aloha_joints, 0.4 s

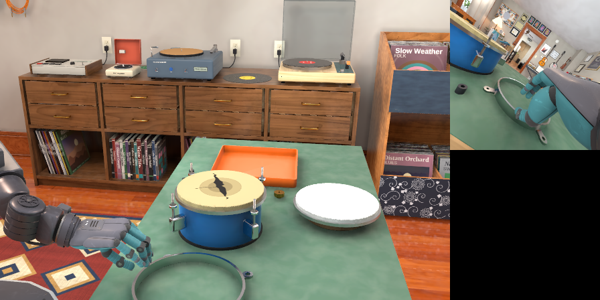R joints 63 75 182 77 -47 -88, 543 -599 54, 55 -8 -83, 80 -26 55, 30, tips 15 25 122, 21 70 123, 4 70 123, -13 71 119, -27 72 108. Torso joints 609. Base. Camera 504 -1436 592, 24 91 -35, 97 -25 0
[1.097, 1.306, 0.182, 1.347, -0.825, -1.535, 0.33, 0.015, 0.025, 0.122, 0.021, 0.070, 0.123, 0.004, 0.070, 0.123, -0.013, 0.071, 0.119, -0.027, 0.072, 0.108, 0.609, 0.000, 0.000, 0.000]

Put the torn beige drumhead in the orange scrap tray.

[1.019, 1.404, 0.124, 1.324, -0.734, -1.437, 0.47, 0.015, 0.018, 0.122, 0.021, 0.076, 0.123, 0.004, 0.076, 0.123, -0.013, 0.077, 0.119, -0.027, 0.078, 0.107, 0.609, 0.000, 0.000, 0.000]
